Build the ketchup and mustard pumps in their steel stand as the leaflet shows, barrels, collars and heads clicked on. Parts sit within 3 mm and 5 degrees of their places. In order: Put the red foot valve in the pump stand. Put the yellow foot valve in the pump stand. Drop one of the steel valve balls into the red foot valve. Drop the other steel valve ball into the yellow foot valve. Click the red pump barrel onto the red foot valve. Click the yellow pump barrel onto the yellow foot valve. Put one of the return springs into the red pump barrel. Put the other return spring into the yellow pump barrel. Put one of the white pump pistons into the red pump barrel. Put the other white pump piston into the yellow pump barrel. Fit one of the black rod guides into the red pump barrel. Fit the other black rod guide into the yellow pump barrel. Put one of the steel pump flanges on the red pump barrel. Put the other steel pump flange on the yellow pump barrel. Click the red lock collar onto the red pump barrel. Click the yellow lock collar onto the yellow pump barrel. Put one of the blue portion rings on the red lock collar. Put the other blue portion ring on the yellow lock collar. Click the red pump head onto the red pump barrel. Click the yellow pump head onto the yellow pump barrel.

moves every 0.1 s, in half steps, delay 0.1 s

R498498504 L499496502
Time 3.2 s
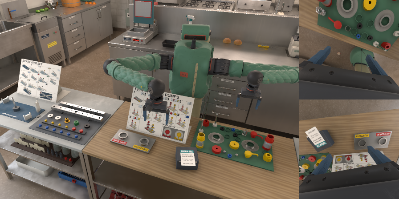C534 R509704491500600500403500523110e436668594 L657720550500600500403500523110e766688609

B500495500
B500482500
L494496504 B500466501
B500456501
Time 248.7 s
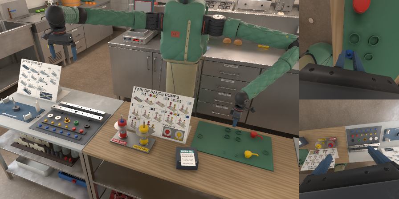C534 R390624520500600500403500523110e380596644 L643751545500600500452500412022e737630600

L474396494501506498500e499474493
L457406489500508500500
L434422482500512500500
L416444479501516498500
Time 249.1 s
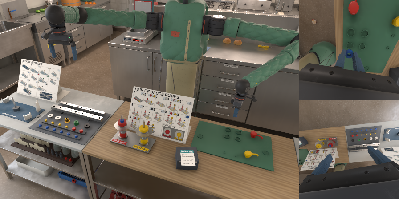C534 R390623520500600500403500523110e380596644 L638730543500600499449499414022e739625602

L403464474500518500500
L397478473500518500500e424496396
L395486472500518500500e415496394
L393488472500520500500e408496396
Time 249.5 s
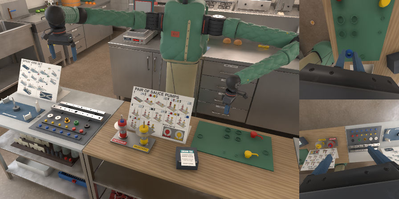C534 R390624520500600500403500523110e380596644 L619722537500600500439500421022e729624586

L393490472499520502500
L393492472499520502500
L392492473499520502500e401502414
L394490474500520500500
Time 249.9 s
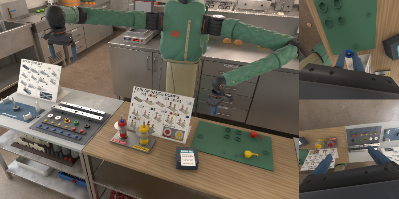C534 R390624520500600500403500523110e380596644 L597720531500600500429500430022e711624567

L396488475500520500500
L391488477499520502500
L392492478499520502500e391506439
L392492478499520502500e388502442
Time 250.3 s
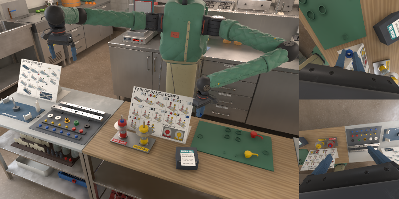C534 R390624520500600500403500523110e380597644 L574718525500600500419501441022e691624553

L394490479497520501500
L397494482498518499500
L394486481500518500500e387506459
L390490484500520500500e381510463
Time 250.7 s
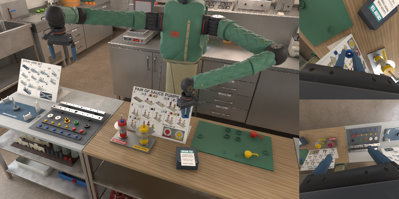C534 R390624520500600500403500523110e380596644 L551717520501600500412500453022e670624542

L394490485499520502500e387508469
L393490487499520502500
L391490486499520502500
L393490487499520502500
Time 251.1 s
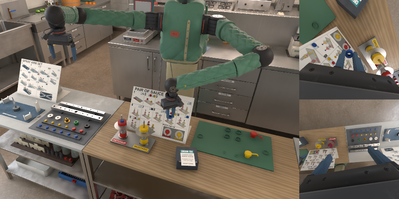C534 R390624520500600500403500523110e380596645 L528716517501600501406501466022e648624536

L392492489499520502500e382516489
L395494492497520501500e382510493
L404496491497518501500e389516498
L416500494500516500500e400520502
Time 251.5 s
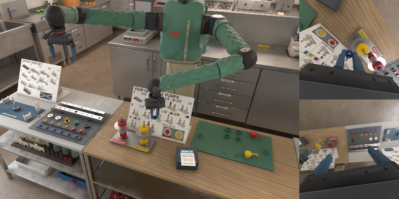C534 R390624520500600500403500523110e380596645 L505715514500600500402500481022e626625533

L444504495500510500500
L470508499
L492506499499502502500
hold
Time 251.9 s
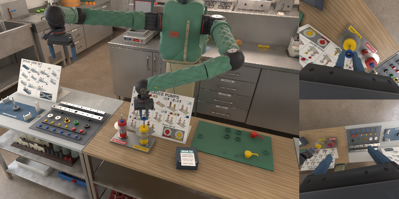C534 R390624520500600500403500523110e380596644 L491716512501600500401501488022e613627533

L504496502
hold
hold
hold
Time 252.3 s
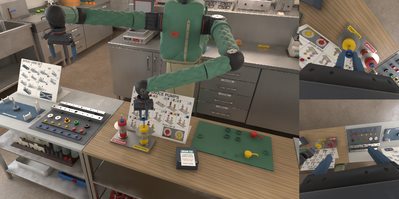C534 R390624520500600500403500523110e380596645 L491717512500600500401500489022e612627533

L504496502
L506496500
hold
hold
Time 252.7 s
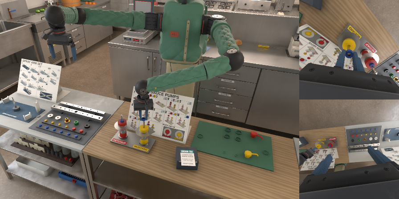C534 R390624520500600500403500523110e380596645 L491717512500600500401500489022e613627533

hold
hold
L501498503
L501500503501500498500
L504504502
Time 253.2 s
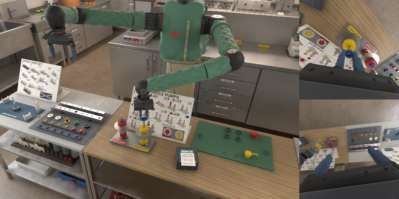C534 R390624520500600500403500523110e380596645 L491717512500600500401500489022e613627533

L504506502501500498500
L504508502
L501508503
L501506503
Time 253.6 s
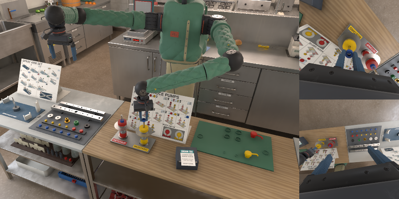C534 R390624520500600500403500523110e380596645 L492718512502600501401502489022e612628533

hold
hold
hold
L504512502
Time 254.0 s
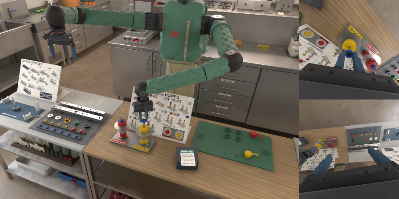C534 R390624520500600500403500523110e380596645 L491720512502600501401502489022e611629533

L504528502
L504540502
L502540501e476530505
L501536503
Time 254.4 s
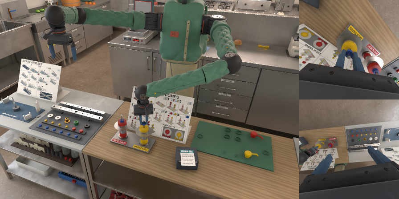C534 R390624520500600500403500523110e380596645 L492726512502600501401502489022e611633534

L501524503498500499513
L501512503
hold
L504496502
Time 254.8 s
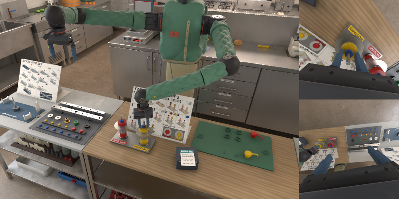C534 R390624520500600500403500523110e380596645 L491731512502600500401502489035e609635534

hold
hold
hold
L502478501
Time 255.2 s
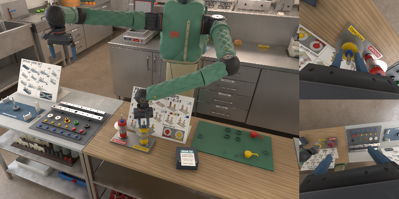C534 R390624520500600500403500523110e380596645 L491731512502600500401502489035e609635534

L504456502
L511428500
L521414502501498503500e515462495
L541416499499494502500
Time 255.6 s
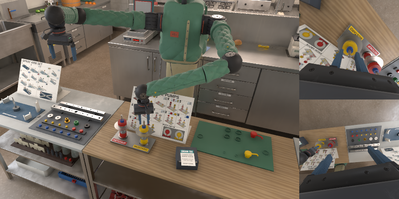C534 R390624520500600500403500523110e380596645 L492721512502600500401502489035e611631534

L564434498500492500520
L586464496500490500500
L599490495502488501500e573500501
L611508493502486501500e582508505
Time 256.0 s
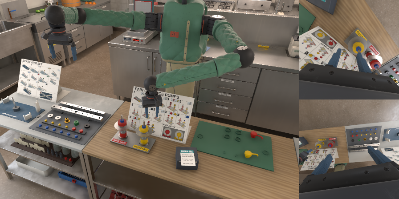C534 R390624520500600500403500523110e380596644 L506710511501600500402501483055e625623533

L614516495500486500500e587512509
L616526495500486500500e584518512
L614526496500486500500e580518515
L611522498500486500500e579514517
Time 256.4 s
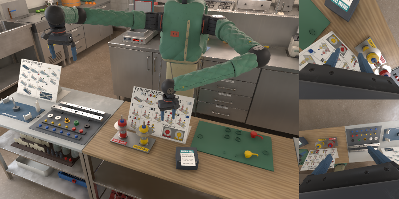C534 R390624520500600500403500523110e380596645 L530715510501600500404501473055e646623535

Re509508478 L611524498500488500500e580514520
L613524498501488498500e578516525
L612520500500486500500e577512527
L617528504500486500500e578518532
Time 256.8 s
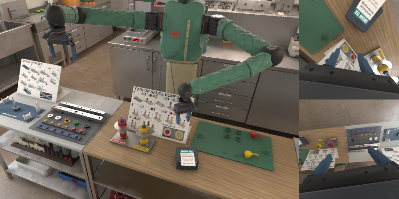C534 R390623520500600500403500523110e380596645 L552720509501600500407501464055e666624541

L613526505500486500500e578520536
L610520506500486500500e572506536
L612528511500486500500
L611524515500486500500
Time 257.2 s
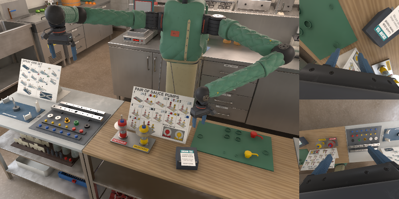C534 R390624520500600500403500523110e380595645 L576726510501600500411501454055e685625549

L612522517500486500500
L612526522500486500500e570508550
L610526521500486500500e564506550
L609524523500486500500e564508554
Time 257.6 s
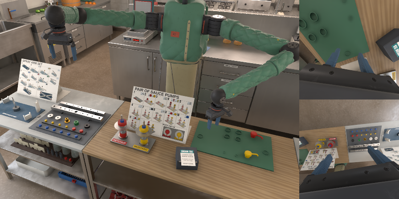C534 R390624520500600500403500523110e380596645 L599731514500600500416500445055e704627561

L611526524500486500500e565510559
L609524523500488500500e555506555
L611524524500486500500e558504560
L608522522500486500500e550504557
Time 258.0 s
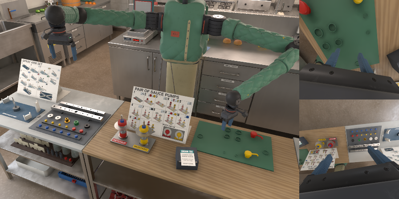C534 R390624520500600500403500523110e380596644 L622737518500600500422500438055e719628575

L611524524500486500500
L611526525500486500500
L610526527500486500500
L609524525500486500500
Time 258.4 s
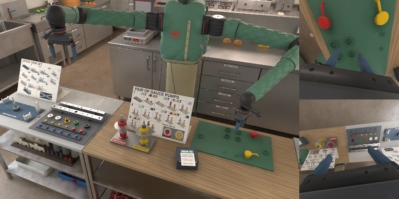C534 R390624520500600500403500523110e380596644 L644743523500600500429500430055e732628591

L609524525498486499500e534494555
L601528524498488499500
L585528519500490500500
L557524514501492498500
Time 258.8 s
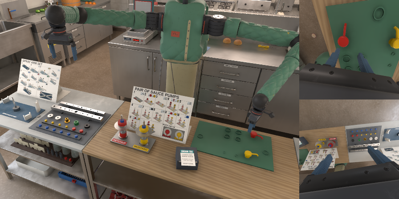C534 R391623520500600500403500523110e380596644 L666749528500600499436499424055e741627605

L531518508
L509508504
L501500503500500500500
L499496502
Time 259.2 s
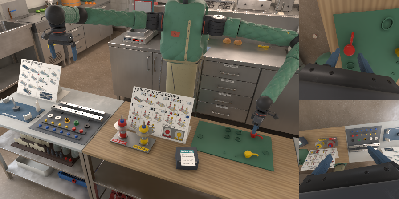C534 R391624520500600500403500523110e380596644 L672753529500600500438500422055e743628609

hold
hold
hold
L497498503
L495498502
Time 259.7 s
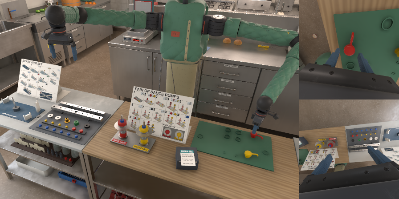C534 R391624520500600500403500523110e380596644 L672752529500600500438500422055e743628609

hold
hold
hold
L499516502
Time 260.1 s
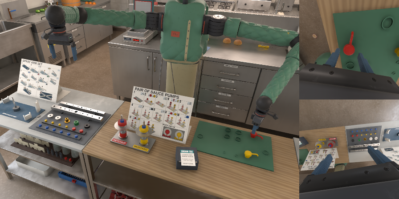C534 R391624520500600500403500523110e380596644 L672753529500600500438500422055e742628609

L499534502
L501540503
L501532503
L498518504
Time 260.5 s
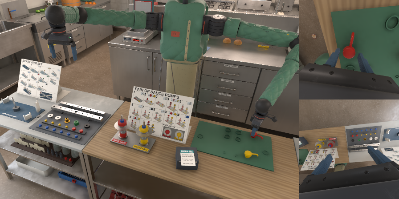C534 R391624520500600500403500523110e380596644 L672758529500600500438500422055e741630606

hold
hold
L499496502500500500473
L499496502
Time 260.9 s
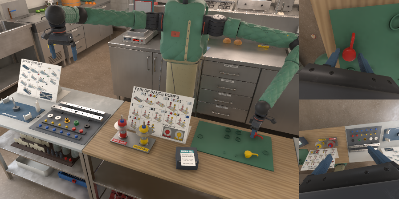C534 R391624520500600500403500523110e380596644 L672761530500600500438500422055e740631605

hold
hold
hold
hold
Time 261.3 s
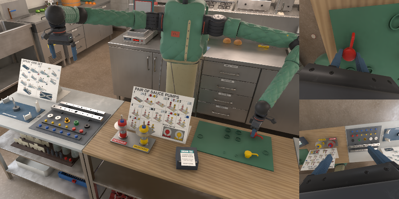C534 R391624520500600500403500523110e380596644 L672761529500600500438500422038e740631605

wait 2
L499478502
L495456502
L476432501500504500500
L452420500500508500500
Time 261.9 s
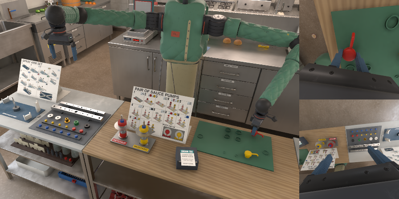C534 R391624520500600500403500523110e380596644 L671756529500600500438500422038e741630607

L429422499500512500500e486486471
L411436496500516500500e474488448
L396446495500518500500
L391456497500520500500
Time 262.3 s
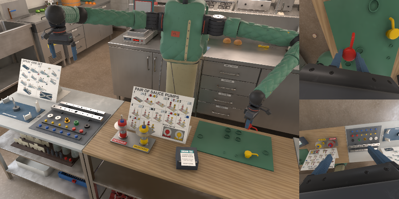C534 R390623520500600500403500523110e380596644 L655741529500600500430500429038e740627604

L393462498500518500500
L389460496500520500500
L391462497500520500500e439494415
L393462498500518500500
